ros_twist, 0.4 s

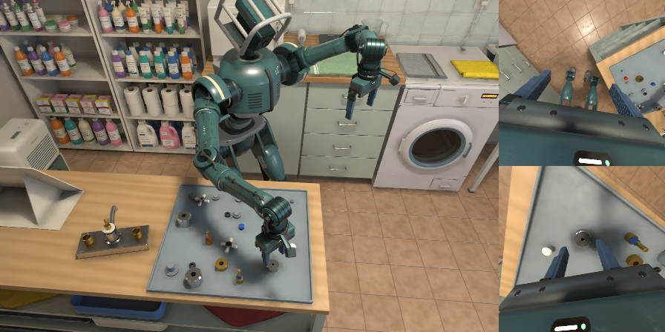R 597 -409 937, -1 0 -100, -7 -100 0, 52. L 494 87 1191, 0 0 -100, 0 -100 0, 110. Base. Camera 995 -834 1837, -56 48 -68, 66 75 -2

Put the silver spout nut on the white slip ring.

right_twist: {linear: {x: 0.000, y: 0.002, z: -0.010}, angular: {x: 0.00, y: 0.00, z: 0.00}}
right_gripper: {position: 0.052}
left_twist: {linear: {x: 0.000, y: 0.000, z: 0.000}, angular: {x: 0.00, y: 0.00, z: 0.00}}
left_gripper: {position: 0.110}
cmd_vel: {linear: {x: 0.000, y: 0.000}, angular: {z: 0.000}}
